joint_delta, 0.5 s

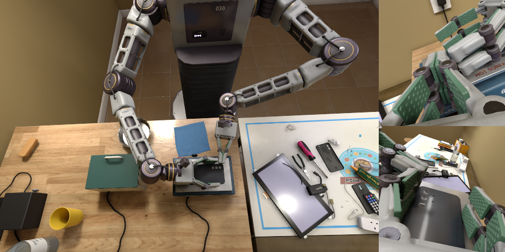R joints 63 28 -61 62 -46 64 -81, 710 -20 104, 1 96 -27, 100 0 1, 76. L joints 89 34 -112 114 -7 -68 -73, 659 16 102, 96 -20 -18, -20 -98 0, 0. Torso joints 340. Camera 830 -78 822, -40 -4 -91, 3 100 -5

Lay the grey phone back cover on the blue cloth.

R496493512486520515499484 L497498496494508506498501
